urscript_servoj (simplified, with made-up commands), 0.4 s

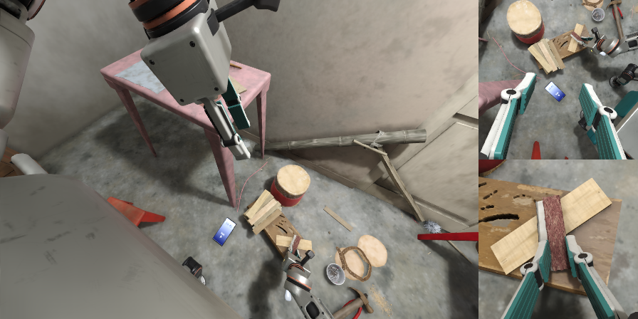R joints 53 19 -66 68 -10 -50 -83, 517 -177 112, 50 0 -87, 0 -100 0, 22. L joints 153 49 -74 139 136 -100 64, 507 138 813, 18 -30 -94, -86 -51 0, 62. Torso joints 15. Camera 342 37 1039, 45 28 -85, 53 -85 0
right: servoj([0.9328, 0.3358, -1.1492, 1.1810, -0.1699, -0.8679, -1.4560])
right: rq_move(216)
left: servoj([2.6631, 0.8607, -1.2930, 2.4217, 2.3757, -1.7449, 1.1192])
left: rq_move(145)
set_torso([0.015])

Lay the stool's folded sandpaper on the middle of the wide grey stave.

right: servoj([0.8912, 0.4350, -1.1070, 1.4658, -0.0319, -1.0563, -1.5197])
right: rq_move(220)
